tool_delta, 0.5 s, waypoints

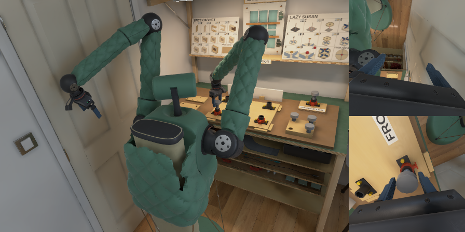R 197 866 1548, -1 100 0, -72 0 -69, 60. L -519 566 1083, 7 94 34, -81 -15 57, 110. Base. Camera 991, -7 51 86, 99 14 0

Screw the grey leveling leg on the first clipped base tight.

R500500502500501439500 L500500500500500500500 B500500499
